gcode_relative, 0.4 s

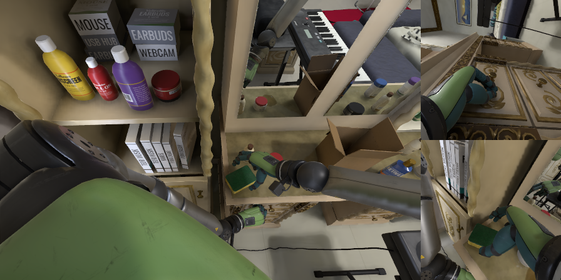R 367 118 835, -29 26 -92, 37 92 14, 78, tips 15 0 124, 24 93 125, 6 93 125, -10 40 66, -22 40 59. L 396 16 548, 73 16 -67, -47 82 -32, 0, tips 15 -43 124, 24 -51 126, 7 -53 125, -10 -41 60, -21 -40 55. Camera 103 44 1438, 41 34 -84, 64 -77 0

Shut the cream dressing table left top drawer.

T1 G91 G1 X-0.1 Y0.5 Z0.0 A0.0 B0.0 C0.0 S78.2
T2 G91 G1 X-14.9 Y-14.2 Z0.7 A-0.5 B0.4 C-0.5 S0.0
T2 M100 (index) 0.9 -0.9 0.0
